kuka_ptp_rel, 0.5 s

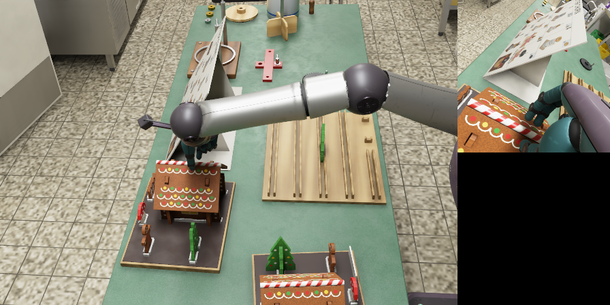R joints -9 69 -7 32 -31 83 106, 756 -38 174, 9 -1 -100, -6 -100 0, 25, tips 15 27 124, 24 67 125, 6 67 125, -10 40 64, -21 39 56. Torso joints 751. Base. Camera 521 968 1058, 11 -76 -64, -99 -10 -6

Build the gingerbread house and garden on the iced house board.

PTP_REL {A1 -0.07, A2 -2.98, A3 -0.25, A4 -0.39, A5 0.24, A6 2.68, A7 -2.06}
GRIP(25.4)
SET_ring({ring_x 0.1, ring_y -0.1, ring_z 1.4})
SET_little({little_x -0.5, little_y 0.0, little_z 3.0})
